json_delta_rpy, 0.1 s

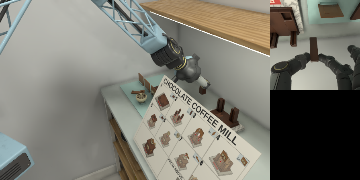R 805 -446 965, 65 -34 -68, 58 80 16, 16, tips 0 -23 175, 30 95 176, 0 17 177, -30 95 176. Base. Camera -17 -640 1438, 71 47 -52, 51 -85 -8

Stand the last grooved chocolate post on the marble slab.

{"arm": {"position": {"x": -2.6, "y": -5.2, "z": -4.3}, "rotation": {"roll": 0.3, "pitch": -0.1, "yaw": -3.9}, "grip": 0.01}}
